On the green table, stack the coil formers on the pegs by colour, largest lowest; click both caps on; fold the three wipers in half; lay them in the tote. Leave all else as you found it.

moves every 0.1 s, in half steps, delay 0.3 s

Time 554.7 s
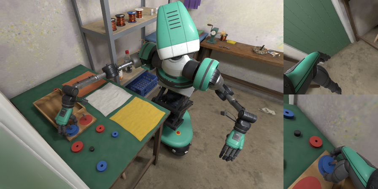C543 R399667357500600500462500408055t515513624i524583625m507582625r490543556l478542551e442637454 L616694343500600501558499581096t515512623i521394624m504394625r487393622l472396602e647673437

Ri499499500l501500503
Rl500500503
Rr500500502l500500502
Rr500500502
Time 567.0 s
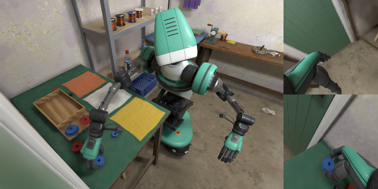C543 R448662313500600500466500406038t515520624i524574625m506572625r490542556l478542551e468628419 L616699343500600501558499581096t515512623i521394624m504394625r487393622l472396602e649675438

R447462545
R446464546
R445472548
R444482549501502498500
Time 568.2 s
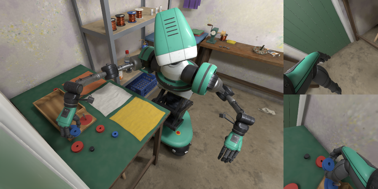C543 R414649343500600500463500407038t515520624i523574625m506572625r490543556l478542551e445629442 L616699343500600501558499581096t515512623i521394624m504394625r487393622l472396602e649675438

R454498543500502500500
R467500530
R483498517
hold
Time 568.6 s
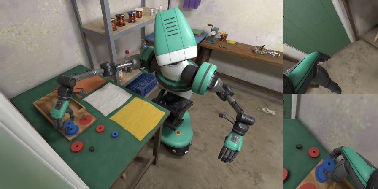C543 R402648354500600500462500407038t515520624i523574625m506572625r490543556l478542551e440629449 L616699343500600501558499581096t515512623i521394624m504394625r487393622l472396602e649675438

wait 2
R500502500
R500506500
R500510500
R500508500
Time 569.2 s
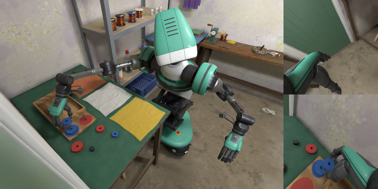C543 R399648357500600500462500408038t515520624i523574625m506572625r490543556l478542551e439629452 L616699343500600501558499581096t515512623i521394624m504394625r487393622l472396602e649675438

R500506500t500516497i500491499m500494499
R500504500
R500506500
R500506500
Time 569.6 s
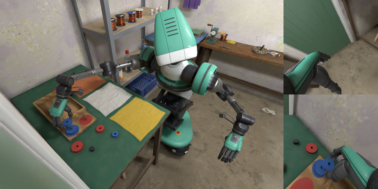C543 R399650357500600500462500408038t515520624i523574625m506572625r490543556l478542551e439630452 L616699343500600501558499581096t515512623i521394624m504394625r487393622l472396602e649675438

R502506501
R502506501
R500506500
R500506500
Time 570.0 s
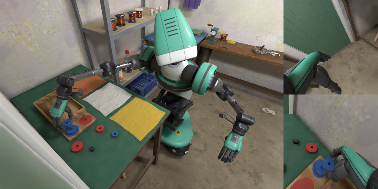C543 R399651356500600500462500408038t514520624i524574626m506573625r490543556l478542551e439631452 L616699343500600501558499581096t515512623i521394624m504394625r487393622l472396602e649675438

R500506500
R502506501
R500506500
R500506500
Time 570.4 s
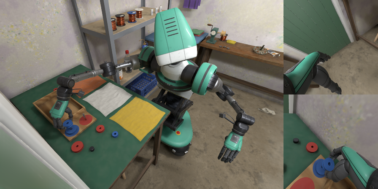C543 R399653357500600500462500408038t514520624i524574626m506573625r490543556l478542551e439632452 L616699343500600501558499581096t515512623i521394624m504394625r487393622l472396602e649675438

R500508500
R502508501t503516497i498490498m500493498
R502510501
R502512501
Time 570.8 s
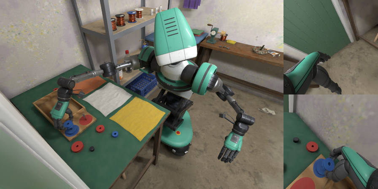C543 R399654357500600500462500408038t514520624i524574626m506573626r490543556l478542551e439633453 L616699343500600501558499581096t515512623i521394624m504394625r487393622l472396602e649675438

R500512500
R500510500
R500510500
R502510501
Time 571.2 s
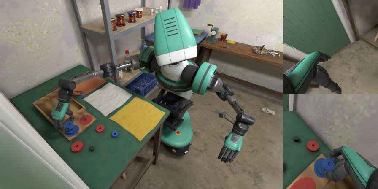C543 R399657357500600500462500408038t515520624i523574626m506572625r490543556l478542551e439634453 L616699343500600501558499581096t515512623i521394624m504394625r487393622l472396602e649675438

R502512501
R502512501
R500512500
R500510500t502517497
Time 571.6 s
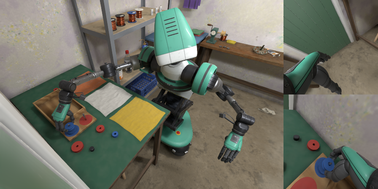C543 R399659357500600500462500408038t515520624i523574626m506572625r490543556l478542551e439635454 L616699343500600501558499581096t515512623i521394624m504394625r487393622l472396602e649675438

R502508501t501516497
R502506501
R500504500
R500504500
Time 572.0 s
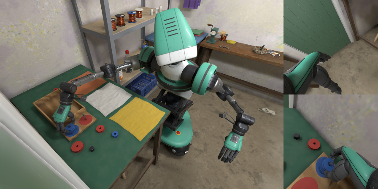C543 R399662357500600500462500408038t515520624i523574626m506572625r490543556l478542551e439636454 L616699343500600501558499581096t515512623i521394624m504394625r487393622l472396602e649675438

R502504501
R502504501
R500506500
R500498500t502518496i499489498m500492497
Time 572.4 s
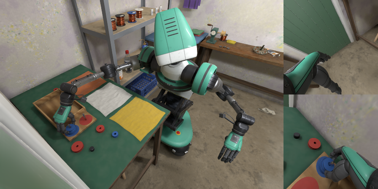C543 R399663357500600500462500408038t515520624i523574626m506572625r490543556l478542551e439637454 L616699343500600501558499581096t515512623i521394624m504394625r487393622l472396602e649675438

hold
hold
hold
hold
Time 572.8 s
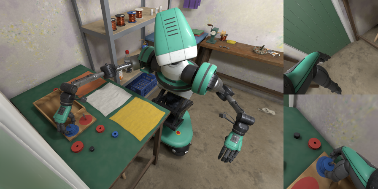C543 R399663357500600500462500408038t515520624i523574626m506572625r490543556l478542551e438637455 L616699343500600501558499581096t515512623i521394624m504394625r487393622l472396602e649675438

hold
Rt501509498i499495499m500496499
Rt500501500i500500501m500499500
Rt500499500i500501500m500501500
Rt500499500i500501500m500502500
Rt500498500i500502500m500502500
Rt500498500i500503500m500503500
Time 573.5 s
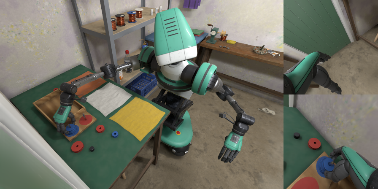C543 R399663357500600500462500408040t515519624i523575626m506573625r490543556l478542551e439637454 L616699343500600501558499581096t515512623i521394624m504394625r487393622l472396602e649675438

Rt500496500i500504500m500504500r500500503l501498502
R500500500i500502499m500504500r500499503l501497503
Rr500498507l500498505
Rr500499504
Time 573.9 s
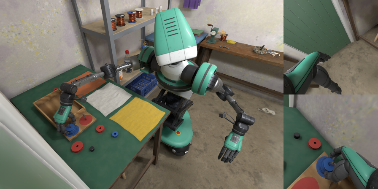C543 R399663357500600500462500408045t515517624i523578626m506576625r490543556l478542551e439637454 L616699343500600501558499581096t515512623i521394624m504394625r487393622l472396602e649675438

Rl501500503
Rr500500502l501500502
hold
Rr500500502l500500502
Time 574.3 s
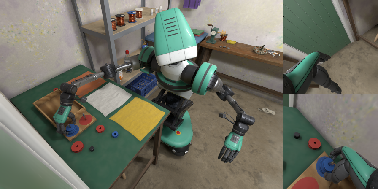C543 R399663357500600500462500408050t515514624i523579625m506579625r490541562l478539557e439637454 L616699343500600501558499581096t515512623i521394624m504394625r487393622l472396602e649675438

Rr500500502
hold
Rl500500501
R502490501r500499501
R502476501
R500456500
R500438500
R517438498t501503500i500499500m500498500
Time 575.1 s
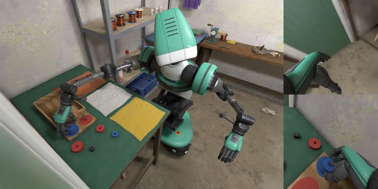C543 R399662357500600500462500408050t515514624i523579625m506579625r490541566l478539560e439637454 L616699343500600501558499581096t515512623i521394624m504394625r487393622l472396602e649675438

R545460496t501508499i500497500m500496499r500501498l501501498
R565484494t500501500i500499500m500499500r500501500l501500500
R573494493500498500500m500501500
R576496493r500500501l500500501
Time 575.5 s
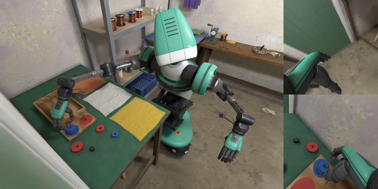C543 R400652357500600500462500408050t515514624i523579625m506579625r490540566l478539560e439632452 L616699343500600501558499581096t515512623i521394624m504394625r487393622l472396602e649675438

R578494494e496504507
R578498494e499502504
R578504494501498498500e500506503
R575512494500496497500
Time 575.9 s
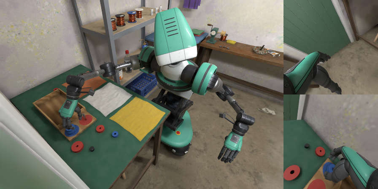C543 R414650355499600500463500407047t515516624i523578625m506578625r490541566l479539560e438634455 L616699343500600501558499581096t515512623i521394624m504394625r487393622l472396602e649675438

R573520496
R573522496500498500500
R575522494500498500500
R575522494500496500500
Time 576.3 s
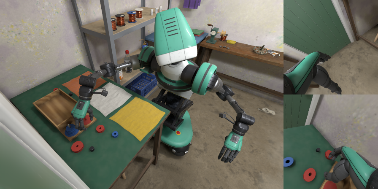C543 R430651354500600500464500407047t515516624i523578625m506578625r490541566l479539560e438635455 L616699343500600501558499581096t515512623i521394624m504394625r487393622l472396602e649675438

R575522494
R571526496
R565534497501498498500e506512489
R555536496e506510492
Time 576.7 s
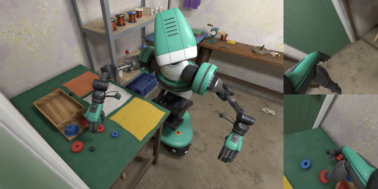C543 R445655353500600500465500406047t515516624i523578625m506578625r490541566l479539560e439639454 L616699343500600501558499581096t515512623i521394624m504394625r487393622l472396602e649675438

R538534498
R521524499
R510514500
R503502500
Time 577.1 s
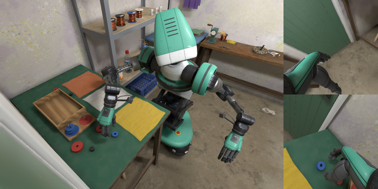C543 R458662352500600500466500406047t515516624i523578625m506578625r490541566l479539560e440641452 L616699343500600501558499581096t515512623i521394624m504394625r487393622l472396602e649675438

R500498500
hold
hold
hold
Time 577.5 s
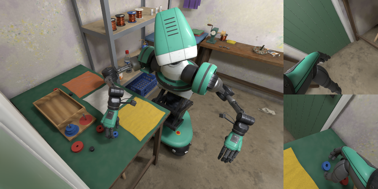C543 R461665352500600500467500406047t515516624i523578625m506578625r490541566l479539560e441643452 L616699343500600501558499581096t515512623i521394624m504394625r487393622l472396602e649675438

R499502502
R496506502
R496510502
R497510500
R500510500
R500510500
R500512500
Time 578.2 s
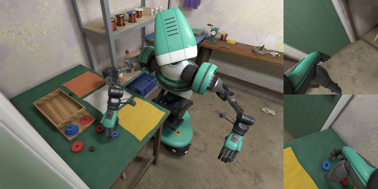C543 R460666352500600500467500406047t515516624i523578625m506578625r490541566l479539560e441643452 L616699343500600501558499581096t515512623i521394624m504394625r487393622l472396602e649675438

R499512502
R500510503
hold
R500502500
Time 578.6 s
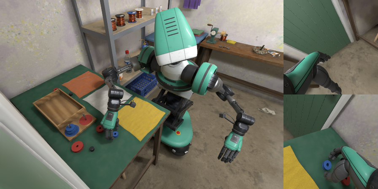C543 R460668352500600500467500406047t515516624i523578625m506578625r490541566l479539560e441644453 L616699343500600501558499581096t515512623i521394624m504394625r487393622l472396602e649675438

R500502500
R500504500
R501504498
R500504500
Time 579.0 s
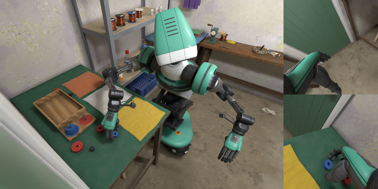C543 R460670352500600500466500406047t515516624i523578625m506578625r490541566l479539560e441645453 L616699343500600501558499581096t515512623i521394624m504394625r487393622l472396602e649675438

hold
R500502500
R500502500
R500504500
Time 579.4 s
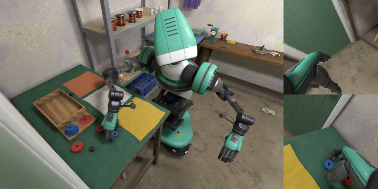C543 R460671352500600500467500406047t515516624i523578625m506578625r490541566l479539560e441645453 L616699343500600501558499581096t515512623i521394624m504394625r487393622l472396602e649675438

R502504501
R500500500
Rt500499500
hold
hold
